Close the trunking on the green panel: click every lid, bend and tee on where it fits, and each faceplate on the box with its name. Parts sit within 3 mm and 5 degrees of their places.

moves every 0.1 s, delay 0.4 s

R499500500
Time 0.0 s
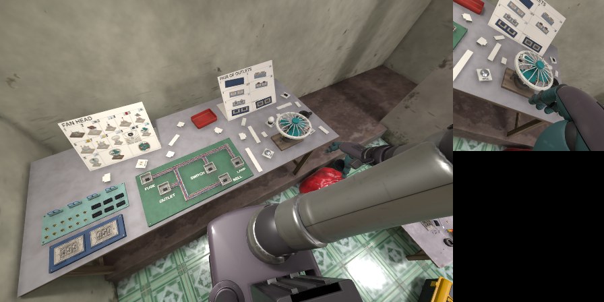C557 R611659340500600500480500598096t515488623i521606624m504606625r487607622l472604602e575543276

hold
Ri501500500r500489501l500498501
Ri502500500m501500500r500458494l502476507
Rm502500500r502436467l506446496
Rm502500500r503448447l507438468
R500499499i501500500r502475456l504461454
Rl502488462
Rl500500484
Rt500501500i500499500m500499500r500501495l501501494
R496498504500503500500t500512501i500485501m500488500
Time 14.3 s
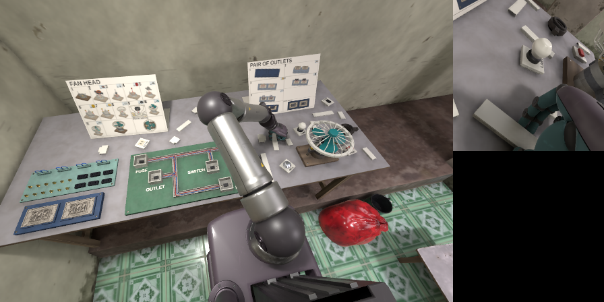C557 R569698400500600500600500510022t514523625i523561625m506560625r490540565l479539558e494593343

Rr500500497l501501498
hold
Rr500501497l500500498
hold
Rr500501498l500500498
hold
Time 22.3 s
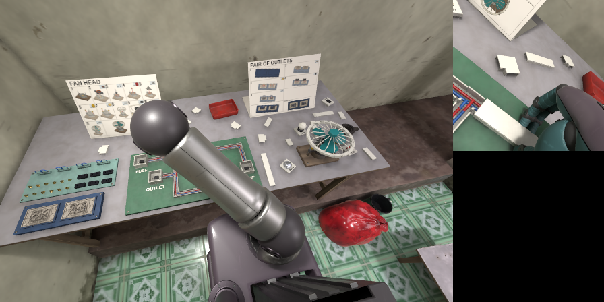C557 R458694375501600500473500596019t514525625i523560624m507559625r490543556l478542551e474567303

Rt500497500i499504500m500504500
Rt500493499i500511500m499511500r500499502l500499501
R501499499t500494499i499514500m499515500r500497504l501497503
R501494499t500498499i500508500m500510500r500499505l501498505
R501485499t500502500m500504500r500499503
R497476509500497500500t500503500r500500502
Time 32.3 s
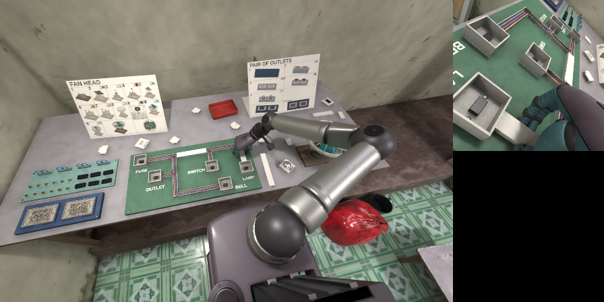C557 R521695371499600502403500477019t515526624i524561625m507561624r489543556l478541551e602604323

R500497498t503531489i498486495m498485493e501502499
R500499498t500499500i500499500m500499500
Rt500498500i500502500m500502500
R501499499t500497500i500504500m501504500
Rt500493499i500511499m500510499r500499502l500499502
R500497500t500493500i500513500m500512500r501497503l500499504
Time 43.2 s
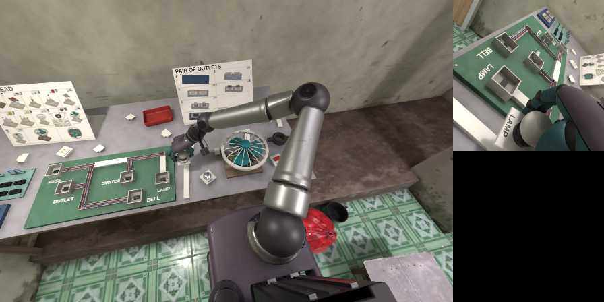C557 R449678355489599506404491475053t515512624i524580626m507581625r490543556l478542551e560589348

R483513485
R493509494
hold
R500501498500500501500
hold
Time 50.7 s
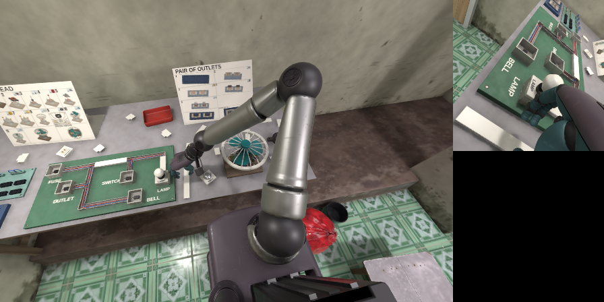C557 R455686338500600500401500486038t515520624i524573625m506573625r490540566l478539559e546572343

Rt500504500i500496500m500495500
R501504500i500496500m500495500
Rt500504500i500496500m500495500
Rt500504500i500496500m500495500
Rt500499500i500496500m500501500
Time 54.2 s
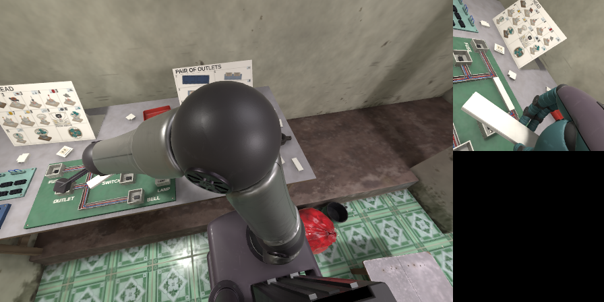C557 R405638321492599508430489571022t515526624i523564625m507563625r490543556l478542551e503538277

R460569483504524502500
R464571485503521502500
R469571488503519501500
R478564491502514501500
R488552494
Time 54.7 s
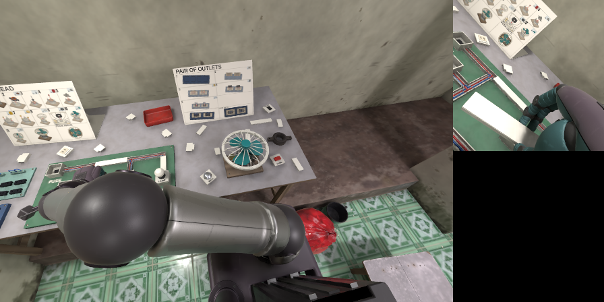C557 R384659313493599516460483590022t515526624i523564625m507563625r490543556l478542551e473558264

R496535497500504501500
hold
hold
hold
hold
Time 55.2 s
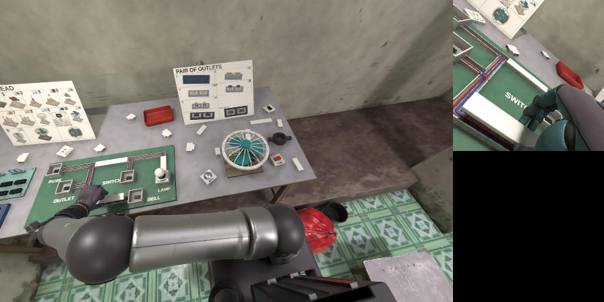C557 R374685309496598520480479596022t515526624i523564625m507563625r490543556l478542551e455586259

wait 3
R502499501t502513497
hold
hold
R501499500
hold
hold
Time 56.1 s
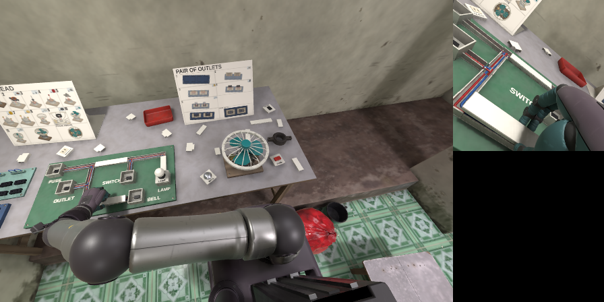C557 R374688309496598520481480596022t516526624i523564625m507563625r490543556l478542551e454590259

R503503500501497500500t501518495i499492498m499491497
R506506500501495500500t501521494i499491497m499489496
R506508500501495500500t501522494i499490497
R505507500t501522493m499489495
Ri499490497
R502503501
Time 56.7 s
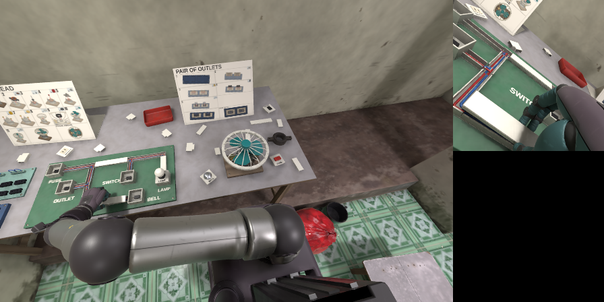C557 R374689309496598520480479596021t516527624i523564625m507563625r490543556l478542551e454590258

R501501503499500500500
R501500505497500499500
R500501505491500498500
R501501506486500497500
R501502505484500497500
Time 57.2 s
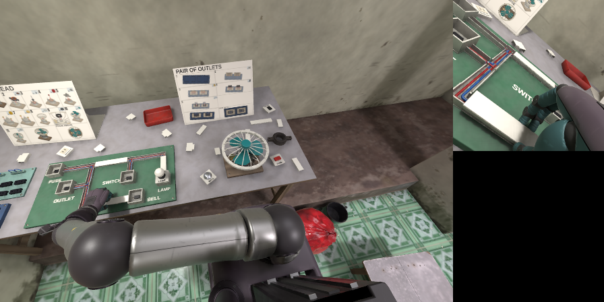C557 R375691310495598521476479595021t516527624i524563625m506563625r490543556l478542551e454590257

R501503504486500498500
R501503502490500499500
R501502501
hold
hold
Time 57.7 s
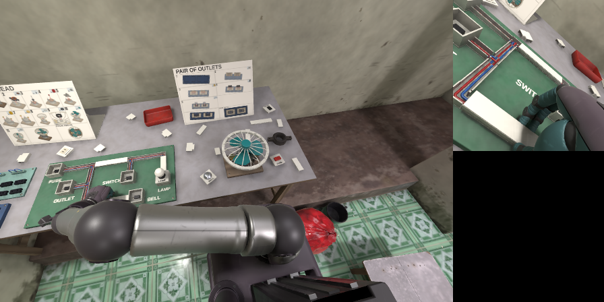C557 R375692311498600506476494597021t516527624i524563625m506562625r490543556l478542551e454588265

hold
R502502499t502536485i497483494m499483492r500500501
R502504499t506550471i496475488m499475486
R502507500t506552468i496473487m499474485
R502511500t507552469i498472487m499473485
R503515501r500500499
R502518500
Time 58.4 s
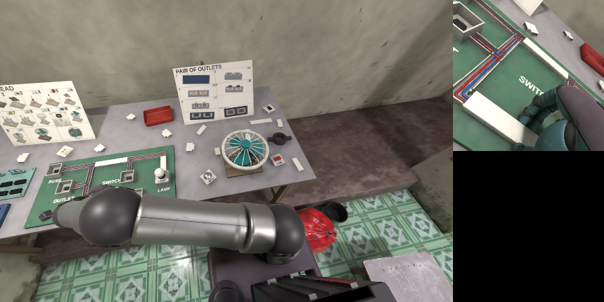C557 R375693311499600500476500597021t516527624i524563625m506562625r490543556l478542551e454587271

R502518500t507552468
R502517500
R502511500
R503504500
R503499500
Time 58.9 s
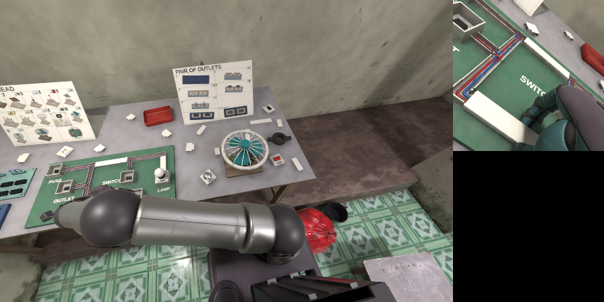C557 R374694311498600500476500597019t516528624i521562625m507562624r490543556l478542551e452588271

R502496500
R502495500
hold
hold
hold
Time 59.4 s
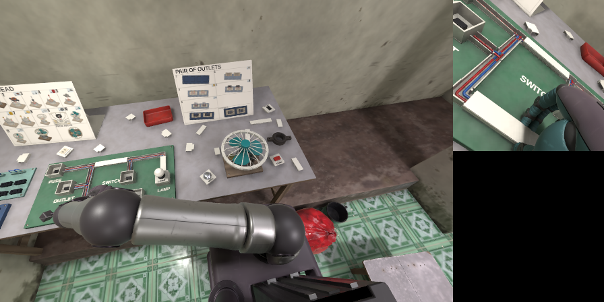C557 R374694311499600500476500597019t516527624i521562624m507561624r490543556l478541551e453588271

R502498500t502530489i500486495m499486494
R502499500t500499500i500499500m500499500
Rt500498500i499502500m500502500
Rt500497500i499504500m500504500
R501499499t499492499i500511500m500510500r500499502l500499501
R501497499i501511500m499511500r500500504l501497503
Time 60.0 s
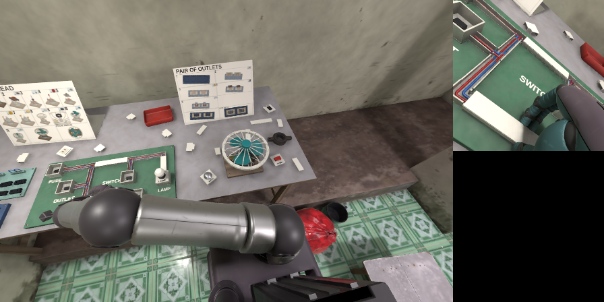C557 R375693311499600500476500597020t517527624i522563625m507562625r490543556l478541551e454587270

R501488499t499496500i502506500m499507500r500499504l501498505
R504477502t499501500r500498507
R517466510
R532459521r500499504l500500502e523457509
R548459531r500500502e530449512
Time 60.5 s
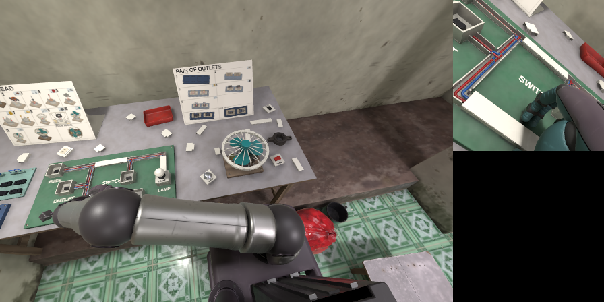C557 R375693311499600500476500597040t516518624i522574625m507573625r490542559l479539553e454587270

R559461538l500500502e534449514
R565465541i501500500r500500501e536452513
R567468543l500500502e538456514
R567469543500501499500e539460514
R568470544e540464515
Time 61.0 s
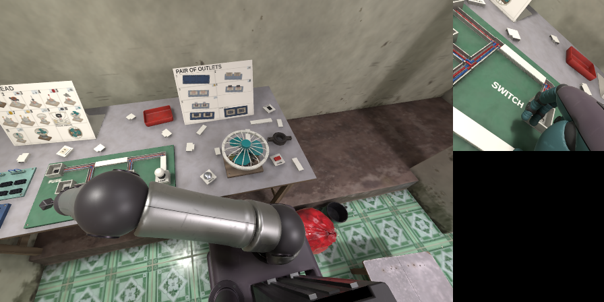C557 R385679318499600500476500597039t515520624i523573625m506574625r490540565l479539557e461574272

R568473544e540467515
R569475545
R570480545
R571483545500501500500
R572488545
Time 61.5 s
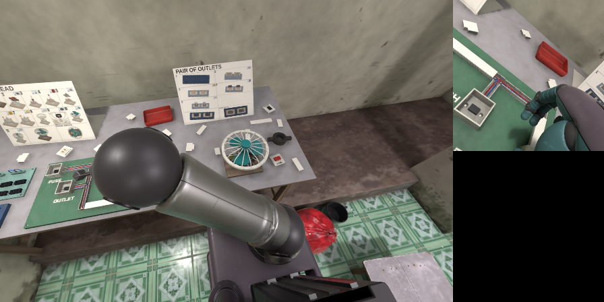C557 R412666336499600500476500597039t515520624i524573625m506574625r490540566l478539559e476555278

R572492546
R572496546
R572498546
R572499546
R572499546501501499500
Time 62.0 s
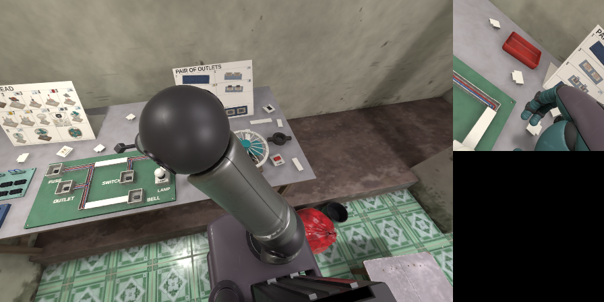C557 R440659355499600500477500597039t515520624i524573625m506574625r490540566l478539559e492545284

R572499546
R573499546
R573501546500501500500
R573503547
R573507547
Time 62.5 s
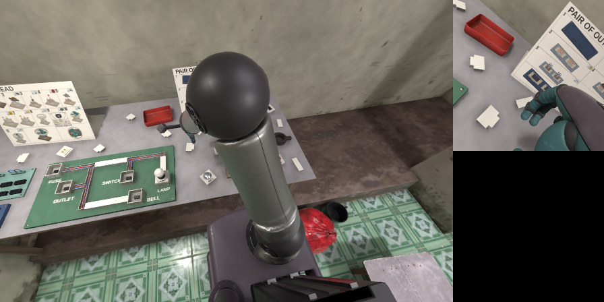C557 R468659374500600500478500597039t515520624i524573625m506574625r490540566l478539559e503541294

R573510547
R572514546
R572517546501501500500
R572521545
R571523545e571538531
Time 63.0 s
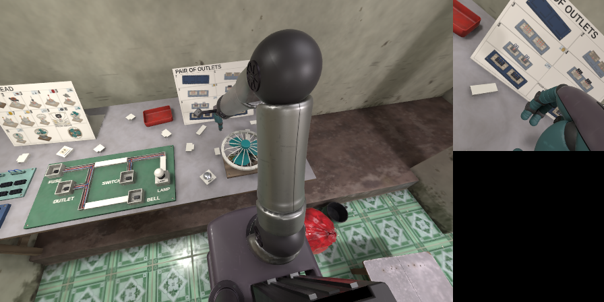C557 R496661393500600499478501598039t515520624i524573625m506574625r490540566l478539559e523542310

R570525544500502500500e573545527
R570525544e571550522
R568525542
R563523539
R552519532
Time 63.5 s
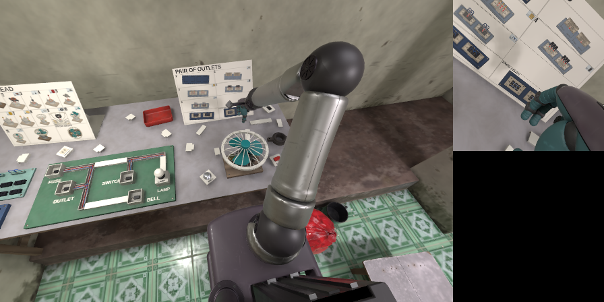C557 R524669412501600500478501598039t515520624i524573625m506574625r490540566l478539559e549553325

R539514524
R523508514
hold
R503500501501500500500
hold
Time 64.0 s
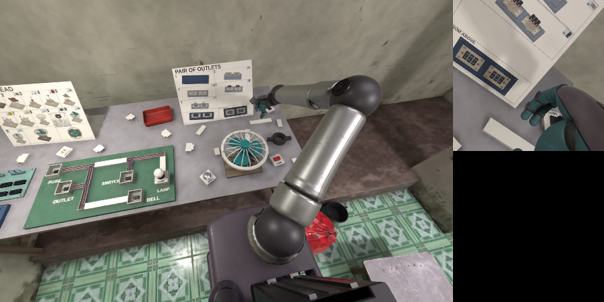C557 R549678428500600499480501598039t515520624i524573625m506574625r490540566l478539559e575574332

hold
hold
hold
R499500499
R498500499
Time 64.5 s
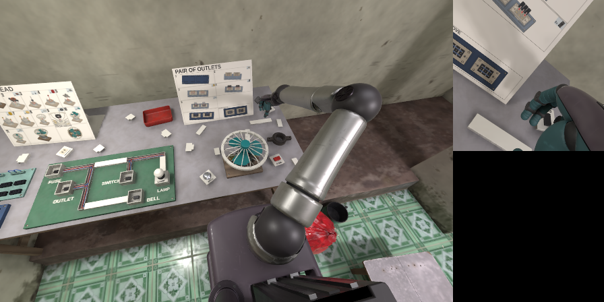C557 R553680431500600500480500598039t515520624i524573625m506574625r490540566l478539559e579579333

hold
R498499498
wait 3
R499507500
R499517502
R499530503500501500500
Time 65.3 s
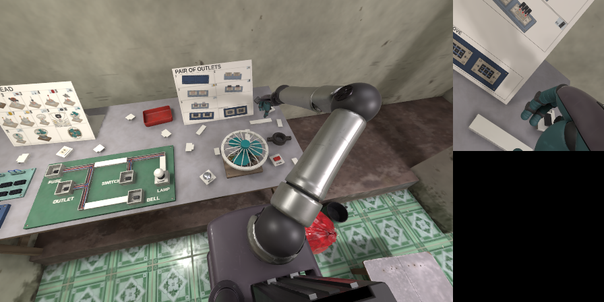C557 R553680431500600500480500598039t515520624i524573625m506574625r490540566l478539559e579579333

R500538503
R500539501
R500534500t500504500i500496500m500495500
R499526499
R500517499t500504500i500496500m500495500
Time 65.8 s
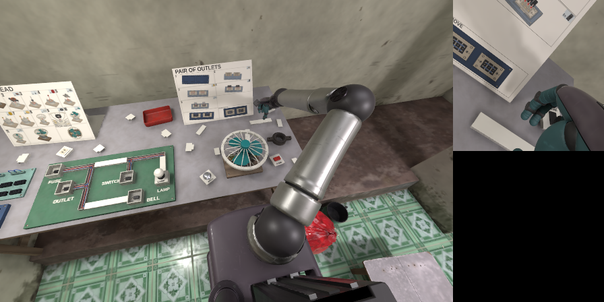C557 R552686431500600500480500598039t515520624i524573625m506574625r490540566l478539559e578581335

R499509499t500503500i500496500m500495500
R500504499t500503500i500496500m500495500
Rt500503500i500496500m500495500
Rt500504500i500496500m500495500
Ri500496500m500495500
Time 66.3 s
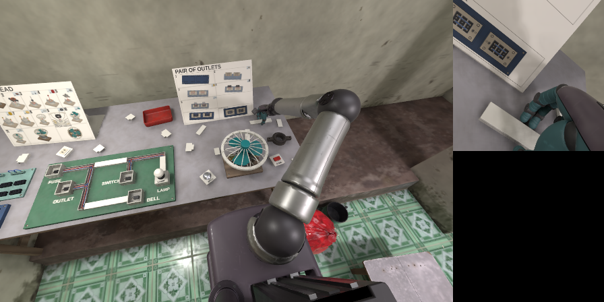C557 R552698432500600500481500598030t515524624i524569625m506568625r490540566l478539559e576589340

Rt499500500i500496500m500501500
Rt500502500i499500500m500499500
Rt500510498i499498499m500496498r500500499l501500499
Rt501518496i499494498m499491497r500500497l501500497
Rt502524493i499490497m499489495
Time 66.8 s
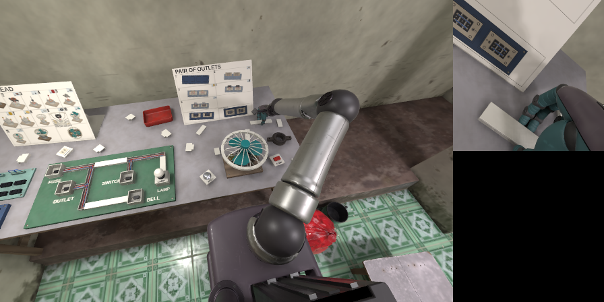C557 R552698432500600500481500598024t515524625i524564625m506563626r490540566l478539559e576589340

R499496498t501520495i499492498m499491497r500500497
R498487498t501518495m500492497r500500497l501501498
R488477494t501516496i499493498l501501498
R471471487500501500500t501515496i499493498r500500497l500501498
R451473480499500500500t501514496i499494498m500492497r500500497l500500498
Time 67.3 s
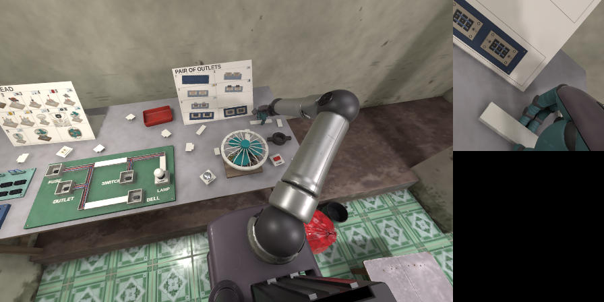C557 R552698432500600500481500598021t515526624i524563625m506562625r490540563l479539557e576589340

R435480473498500499500l500500498
R426488470497500499500t500514497m500493497r500501497l500501498
R423492468497500499500t500513497l500501498
R423494468497500500500
R423495467497500500500i499495499r499501499l500501499
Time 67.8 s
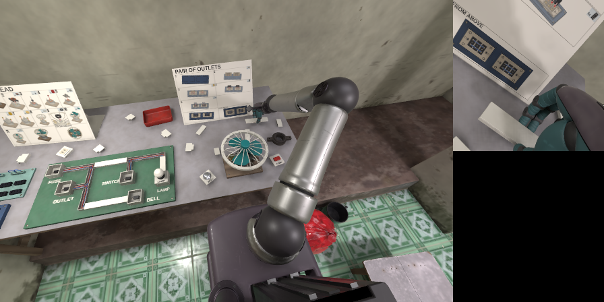C557 R542690428500600499481501598022t515526624i524563625m506562625r490540559l479540554e569579339

R422496467497500499500t501513497
R422496468496500499500
R421496468496500499500r500502499e433493482
R422496468496500499500e440496480
R422497467e444498479
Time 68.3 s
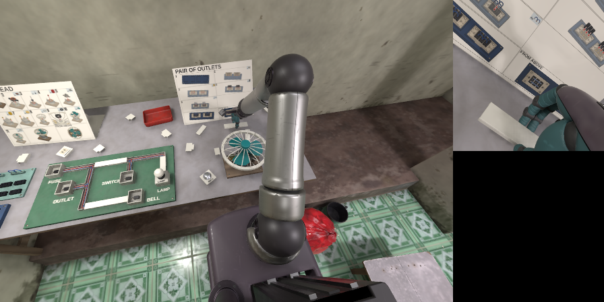C557 R511688415501600495481505598022t515525624i523563625m507562625r490542557l478541551e537566339

R422497467497499499500e449501478
R422496467497499499500
R423497467496500499500
R422496467496500500500
R423497467496500500500
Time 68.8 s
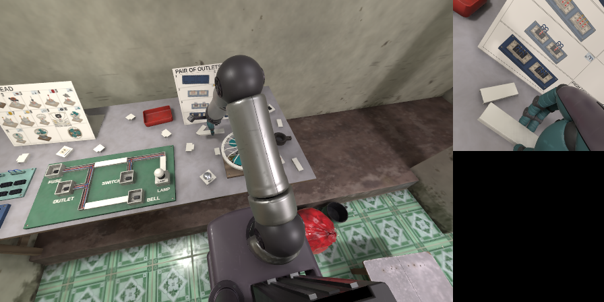C557 R480687402502599490481510598022t515525624i523563625m507562625r490543556l478542551e509562331

R423496467497499500500
R423496468497499499500
R422497467497500500500e467519488
R422497468497500500500
R424498468497500500500
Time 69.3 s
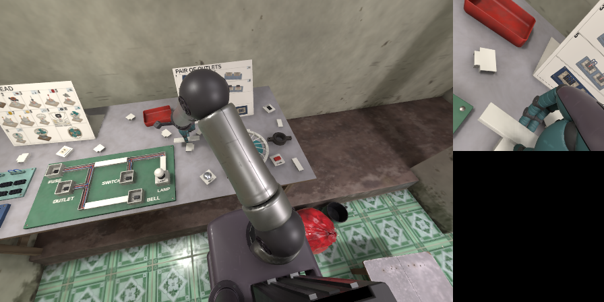C557 R448685389503599485481516597022t515525624i523563625m507562625r490543556l478542551e492564323

R427500469
R439505473498500500500
R457511480
R476513488
R489509494
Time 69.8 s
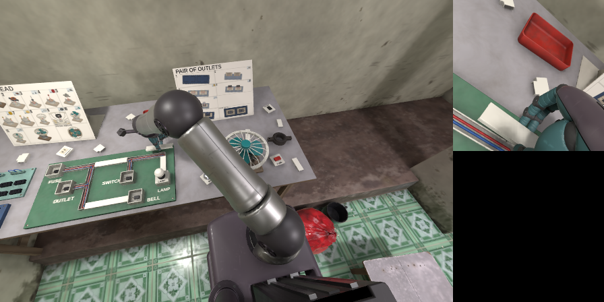C557 R416685376504598481481520596022t515525624i523563625m507562625r490543556l478542551e478572317

hold
hold
hold
hold
hold
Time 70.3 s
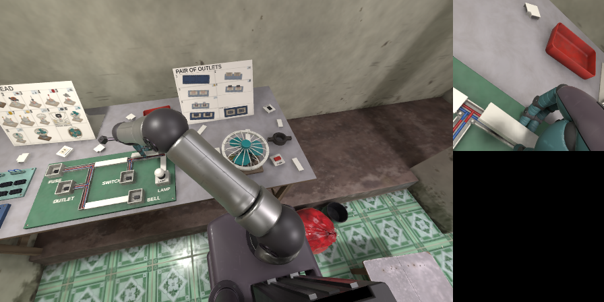C557 R402688370505598479481521596022t515525624i523563625m507562625r490543556l478542551e470581314

R502499500
R503499500
hold
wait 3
R502502499500499499500t502519495i500492497m499491496
R503505498500497499500t502522494i499491497m499489496
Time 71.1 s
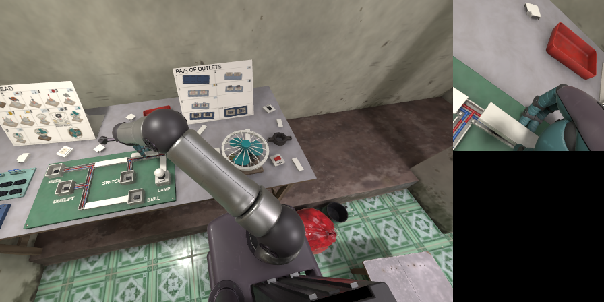C557 R402689370504598479481521596022t515525624i523563625m507562625r490543556l478542551e469582314

R503507498t502523493i499490497m499488495
R503506499
R502504499
R502502498
R502501496501500500500
R502500494503500501500
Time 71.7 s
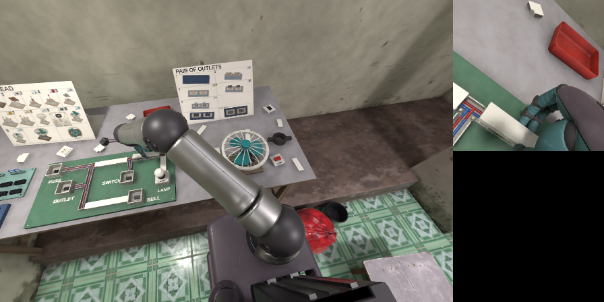C557 R402691369506598479479521595021t515526624i524563625m507562625r490543556l478542551e469582315

R502500494509500502500
R502501493514500503500
R502502494516500503500
R502502495514500503500
R501502497509500502500
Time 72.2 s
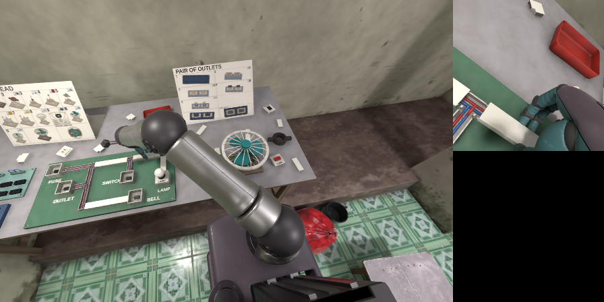C557 R403692369505598481478519596021t515526624i524563625m507562626r490543556l478542551e469582314

R501502498505500501500
R501502499
hold
hold
hold
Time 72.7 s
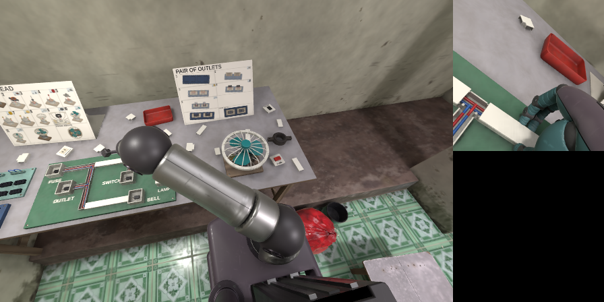C557 R403693368502600499478502598021t515526624i524563625m507562626r490543556l478542551e463581301

R501501499t504535486i497483494m499481491r500499501
R501503499t507550472i495475488m498473485
R501507499t508552469i495473487m497472483
R501511499t508554468m496471483r500501500
R501515498t507554467i490476489m497473484r500501499
R502518499t508554467i493475488
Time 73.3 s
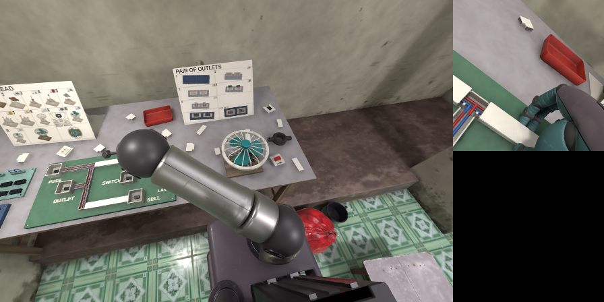C557 R403693368502600500478500598020t515526624i524562625m508562625r490543556l478542551e461582300

R502519499
R502517499
R502510498
R502503498
R502499498
